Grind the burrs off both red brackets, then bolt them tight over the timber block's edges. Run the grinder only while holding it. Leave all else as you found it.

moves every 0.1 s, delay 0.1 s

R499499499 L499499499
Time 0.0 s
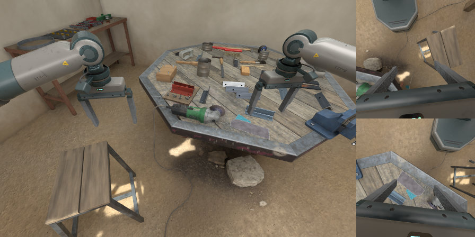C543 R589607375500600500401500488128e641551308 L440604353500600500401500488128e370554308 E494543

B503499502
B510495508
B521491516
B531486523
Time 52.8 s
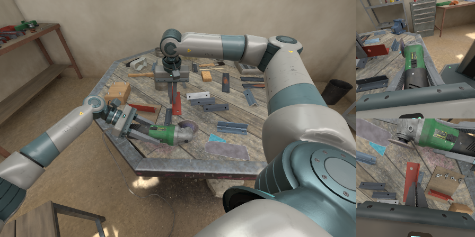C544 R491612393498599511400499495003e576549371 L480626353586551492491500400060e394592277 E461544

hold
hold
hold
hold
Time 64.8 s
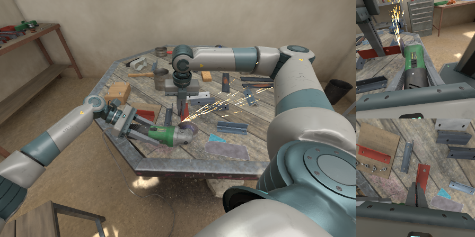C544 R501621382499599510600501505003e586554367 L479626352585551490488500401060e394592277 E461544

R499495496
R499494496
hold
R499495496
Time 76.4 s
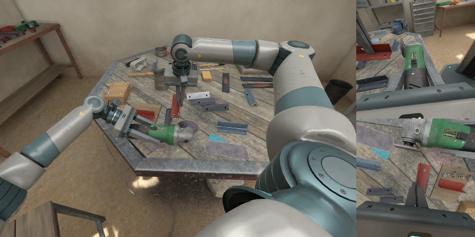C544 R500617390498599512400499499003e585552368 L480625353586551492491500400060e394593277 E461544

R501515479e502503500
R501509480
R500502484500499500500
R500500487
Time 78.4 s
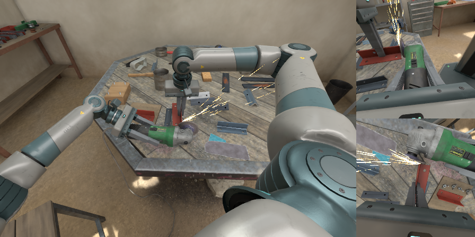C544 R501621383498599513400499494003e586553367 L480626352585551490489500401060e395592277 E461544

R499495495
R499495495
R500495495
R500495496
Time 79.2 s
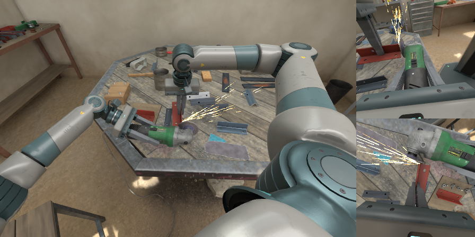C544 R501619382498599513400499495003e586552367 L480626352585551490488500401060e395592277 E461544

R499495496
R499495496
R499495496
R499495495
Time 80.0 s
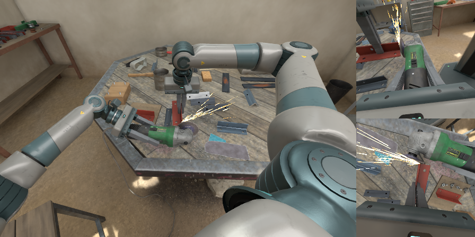C544 R501617382499599513400499495003e586552367 L479626352585551490488500401060e395592277 E461544

hold
R499495496
R500495495
R500495495
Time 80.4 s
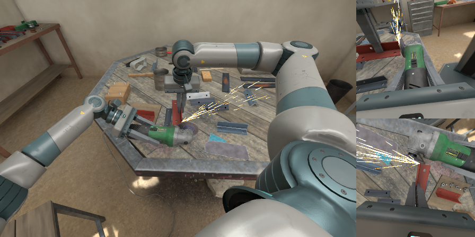C544 R501616382498599513400499495003e586551367 L480626352585551490488500401060e395592277 E461544

R500495495
R499495495
R499495495
R500495495
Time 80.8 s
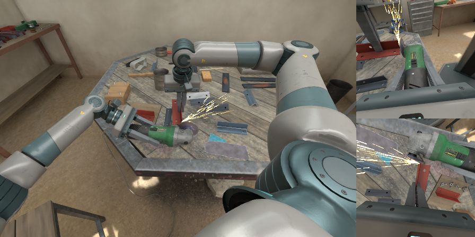C544 R501615382498599513400499495003e586551367 L480626352585551490488500401060e395592277 E461544

R500495495
R501495495
R502495495
hold
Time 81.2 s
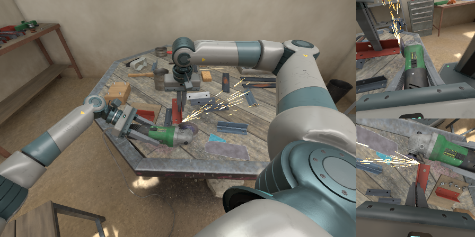C544 R501614382498599513400499495003e587551367 L480626352585552490488500401060e395592277 E461544

R502496496
R502497496499500500500
R501497496
hold
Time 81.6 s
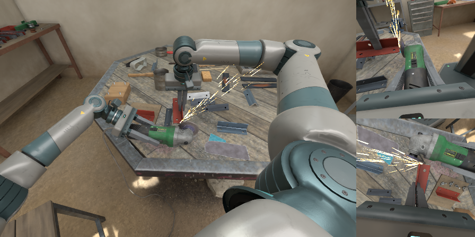C544 R502614382498599513400499495003e587551367 L480626352585552490489500401060e395592277 E461544

hold
hold
hold
hold
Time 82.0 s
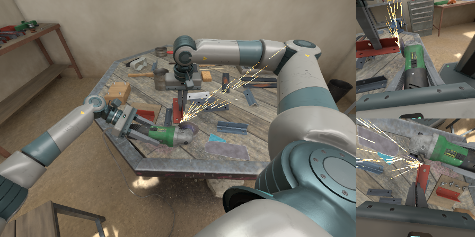C544 R502614382498599513400499495003e587551367 L480626352585552490489500401060e395592277 E461544

R500498496
R501498496
hold
R502498496
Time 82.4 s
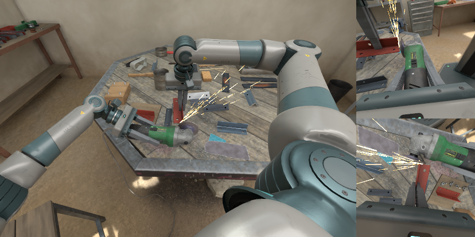C544 R502613382498599513400499495003e588551367 L480626352585551490489500401060e395592277 E461544

R502499496
R503499496
R503499496
R503499496
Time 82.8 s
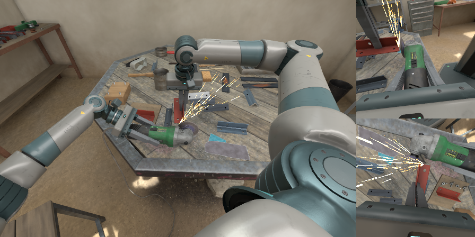C544 R503613382498599513400499495003e589551366 L480626352585552490489499401060e395592277 E461544

R503499496
R503499496
R504499496
hold
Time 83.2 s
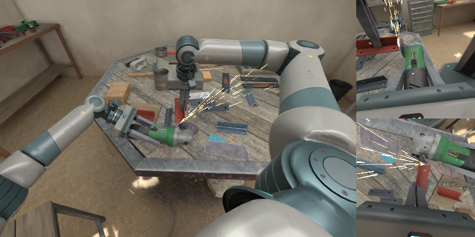C544 R504614382498599513400499495003e589551366 L480626352585552490488500401060e395592277 E461544

R503498496
R503498496
R503499496
R503499496
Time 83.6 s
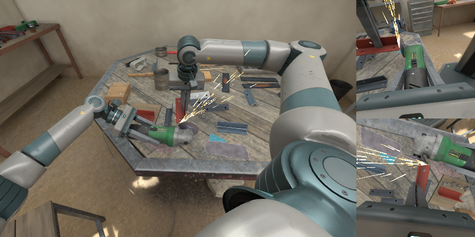C544 R505613382498599513400499495003e591551365 L480626352585552490489500401060e395592277 E461544

R503499496
R503499496
R503499496
R503499496
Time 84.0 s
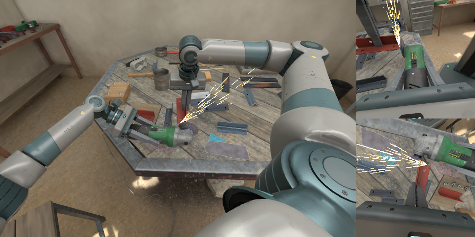C544 R506613382498599512400498496003e592551365 L480626352585552490489499401060e395592277 E461544

R504499496
hold
R503498496
R503498496
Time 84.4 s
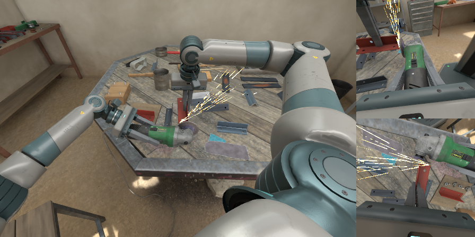C544 R507614382498599513400499496003e592551364 L480626352585551490489500401060e395592277 E461544

R503499496
R503499496
R503499496
R503498496
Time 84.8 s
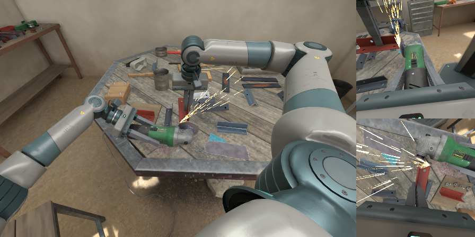C544 R508614382498599513400499496003e593551364 L480626352585551490489500401060e395592277 E461544

R502498496
R502498496
hold
hold
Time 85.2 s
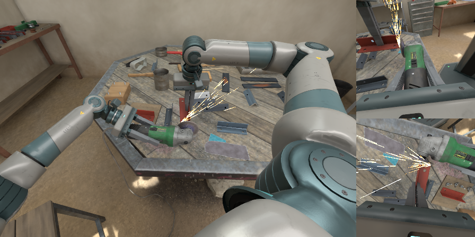C544 R509614382499599513400499496003e594551363 L480626352585551491489500401060e395593277 E461544

R500498496
hold
R500498496
hold
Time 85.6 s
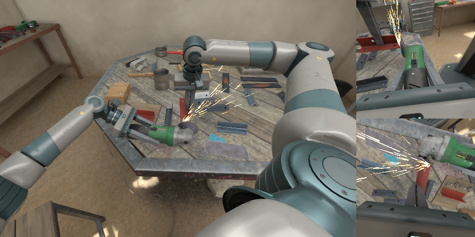C544 R509614382499599513400499495003e595551363 L480626352585551491489500401060e395593277 E461544

R500498496
R500497499
R500497503
R499496512
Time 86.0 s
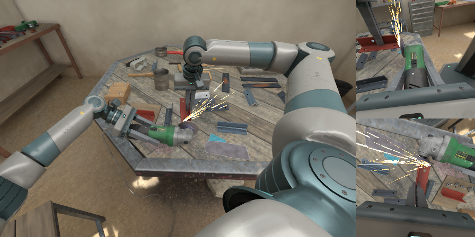C544 R510614383499599513400499495003e595551363 L480626352586551491490500401060e394593277 E461544

R499495521
R498494527
R499493527
R499494519
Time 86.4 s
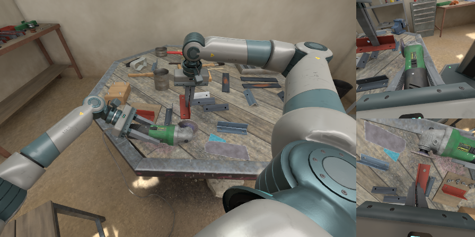C544 R509613391498599512400499495003e593551364 L480626353586551492491500400060e394593277 E461544

hold
hold
R500497499
hold
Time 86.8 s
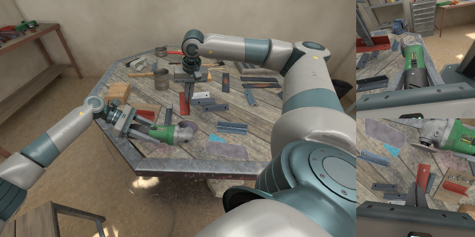C544 R509612393498599512400499495003e592551364 L480625353586551492491500400060e394593277 E461544

hold
hold
hold
hold
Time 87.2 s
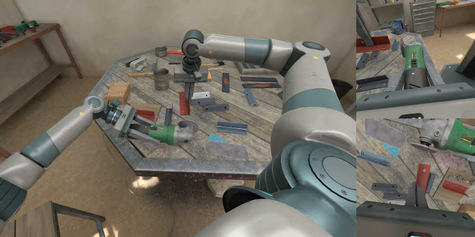C544 R509613393498599512400499495003e592551364 L480625353586551492491500400060e394593277 E461544

hold
hold
hold
hold
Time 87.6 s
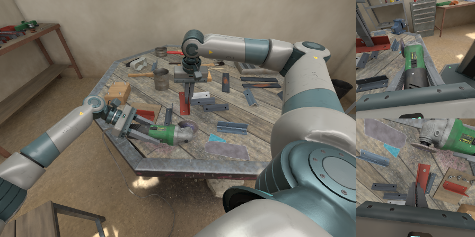C544 R509613393498599512400499495003e592551364 L480625353586551492491500400060e394593277 E461544

hold
hold
hold
hold
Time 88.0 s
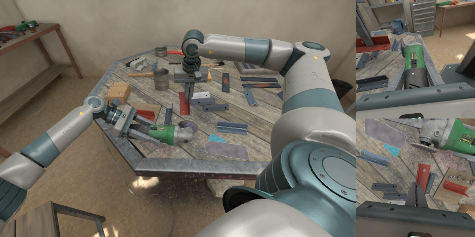C544 R509613393498599512400499495003e592551364 L480625353586551492491500400060e394593277 E461544

hold
hold
hold
hold
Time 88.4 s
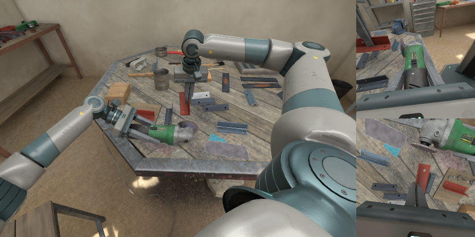C544 R509613393498599512400499495003e592551364 L480625353586551492491500400060e394593277 E461544

hold
hold
hold
hold
